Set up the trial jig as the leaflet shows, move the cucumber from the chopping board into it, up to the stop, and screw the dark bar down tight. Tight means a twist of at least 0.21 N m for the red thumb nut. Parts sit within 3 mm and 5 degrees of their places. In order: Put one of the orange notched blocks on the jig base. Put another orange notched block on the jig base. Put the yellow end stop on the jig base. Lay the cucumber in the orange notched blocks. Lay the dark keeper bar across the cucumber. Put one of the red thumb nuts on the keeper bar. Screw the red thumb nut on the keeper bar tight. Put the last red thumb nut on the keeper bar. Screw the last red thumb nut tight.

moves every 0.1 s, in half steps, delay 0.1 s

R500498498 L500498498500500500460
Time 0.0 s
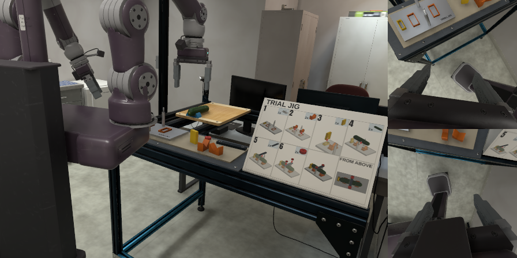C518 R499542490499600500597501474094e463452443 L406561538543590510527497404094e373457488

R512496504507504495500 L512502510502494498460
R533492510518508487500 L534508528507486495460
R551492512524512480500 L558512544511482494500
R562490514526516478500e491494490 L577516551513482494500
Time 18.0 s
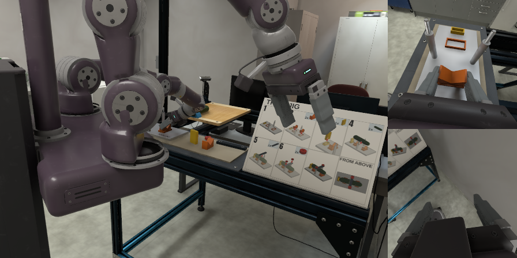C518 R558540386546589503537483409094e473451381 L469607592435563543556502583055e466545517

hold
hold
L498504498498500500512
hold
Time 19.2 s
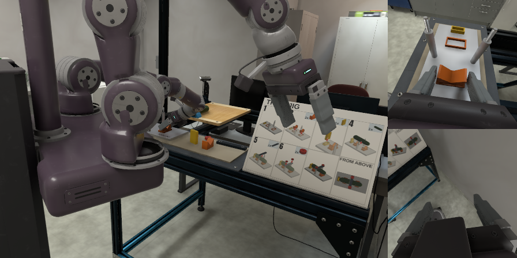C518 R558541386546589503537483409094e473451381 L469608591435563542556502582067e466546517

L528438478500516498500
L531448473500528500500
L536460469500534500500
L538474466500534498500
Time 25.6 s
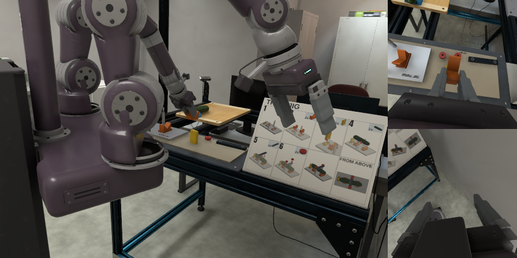C518 R558541385546589503537483409094e474451381 L501580552538576553582499442027e447485489

L411460546486498510500
L412468554491498507500
L415474561497496504500
L417480569502496500500
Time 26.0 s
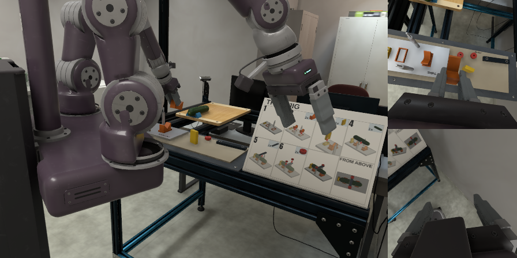C518 R558541386546589503538483409094e474451381 L481571564532583545582499443027e440473496

L422486576507496497500
L428496579511498494500
L432504582516498490500
L434516580518498489500
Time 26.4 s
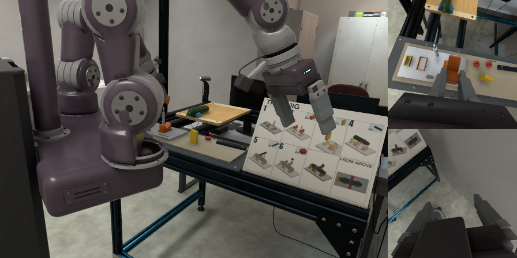C518 R558540385546589503537483409094e474451381 L466569579533581549583499444027e431477501

L434528578518498489500
L439540573518498489500
L445556564518500491500
L453572551515500492500
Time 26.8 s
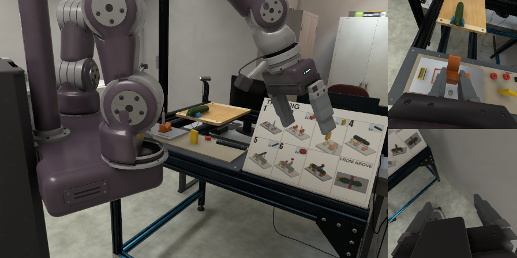C518 R558540386546589503538483409094e474451381 L451577598540570559583499445027e423494506

L464586536513500494500
L476584522509502495500
L488570508507502497500
L494546501
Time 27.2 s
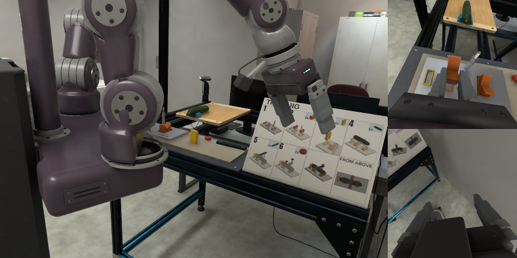C518 R558540386546589503538483409094e474451381 L445594605544564563582499443027e418515512

L498520498
hold
hold
hold
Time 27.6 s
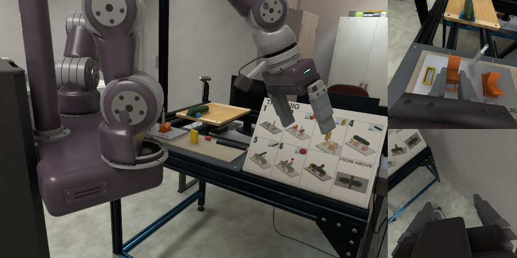C518 R558540386546589503537483409094e474451381 L444599606544563564582500443027e417522513

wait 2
L501498496
L501498494
hold
L500496498
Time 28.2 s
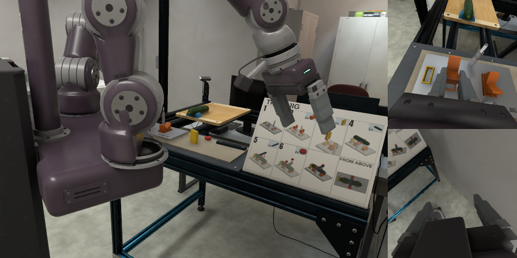C518 R558540386546589502537483409094e474451381 L444599605544563564582500443027e418522512

hold
L501500496
L499512494
L495526491
L495528491
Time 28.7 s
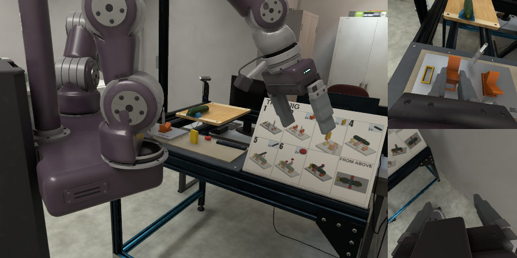C518 R558540386546589503537483409094e474451381 L445600605544563564582500443027e418523512

L499524494
L499520496
L498516498
L500512498
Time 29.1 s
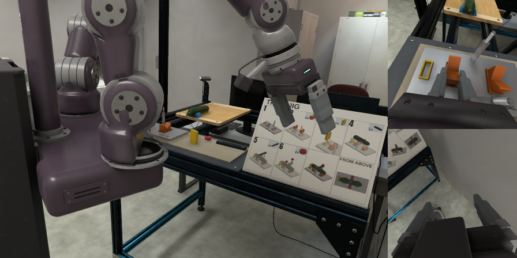C518 R558540386546589503537483409094e474451381 L444606604544563564582500443027e417527512

hold
hold
L500502498498502502513
hold
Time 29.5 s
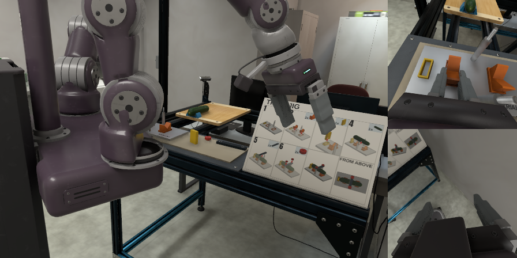C518 R558540385546589503537483409094e474451381 L444607604544563564582500443027e417529512

L500498500500500500500
L500496498
hold
hold
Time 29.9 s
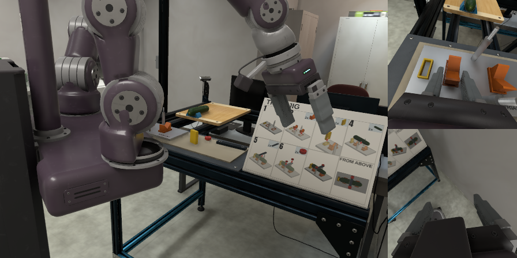C518 R558540386546589502537483409094e474451381 L444607604544563563582500443040e417528513

hold
hold
L493470491
L489442482500500500494
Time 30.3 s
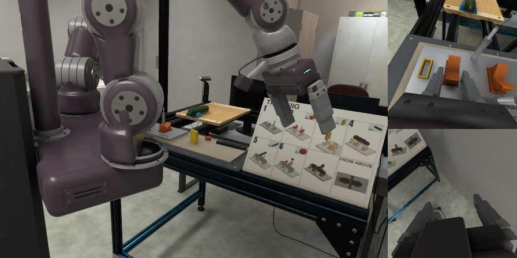C518 R558540386546589503537483409094e474451381 L444607604544563563582500443040e417528513

L489426480500496500500
L497422481498492502500
L513418484495484505500
L531422485491476507500
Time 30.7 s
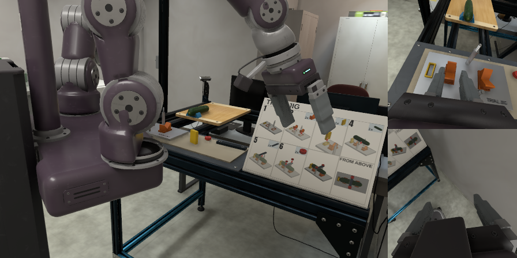C518 R557540385546589502537483409094e474451381 L442592600541564565584500446034e417516507

L549440484486470510500
L562460480482470511500
L571476473482470509500
L575488466483468507500
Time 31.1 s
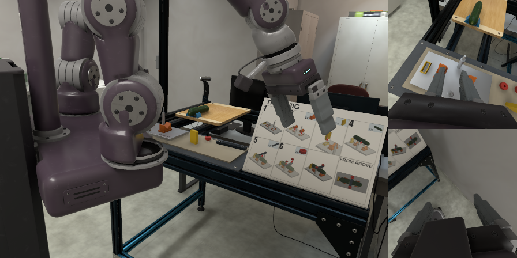C518 R558540385546589503537483409094e474451381 L454580597523573564594501465034e427497507

L578496460485466508500
L579504452487466506500
L582510445489466504500
L585514443494466501500
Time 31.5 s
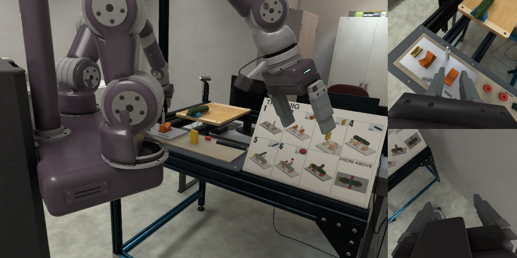C518 R558540386546589502537483409094e474451381 L471581588504580560599502490034e444485511

L583516443502466500500
L578518444508466501500
L572520443512468502500
L568522442516470503500
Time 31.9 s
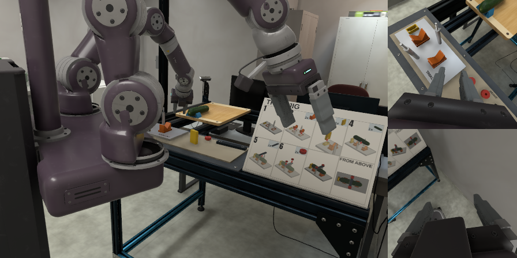C518 R558541385546589502537483409094e473451381 L487584578490580559599503513034e460490506

L562522445519470505500
L556522446523472506500
L549522447523474508500
L543524448521472508500
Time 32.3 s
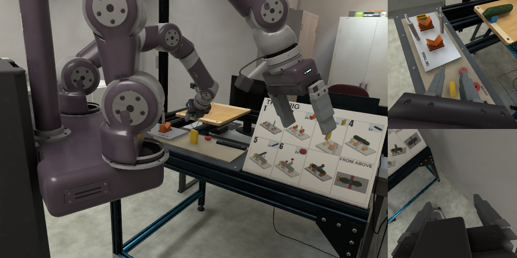C518 R558541385546589502537483409094e473451381 L503590564472569566593502538034e475502498

L536526451521472510500
L529526458519474509500
L519522471513478506500
L509516483508484503500
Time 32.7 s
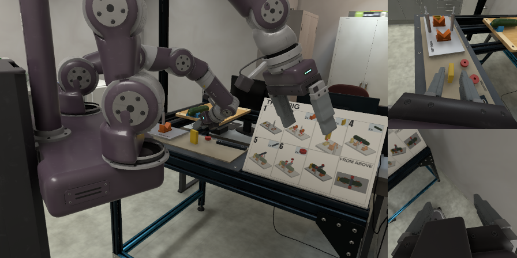C518 R558541385546589503537483409094e473451381 L510595555455559567584501555034e487521491

L499508494502492500500
L496502499500498500500
hold
hold
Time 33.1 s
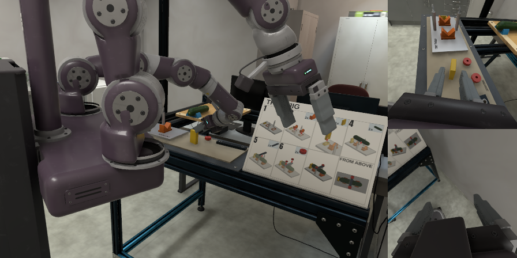C518 R558541385546589503537483409094e473451381 L512598553449556565579500561034e488529490

hold
L498500500
hold
L496500501
hold
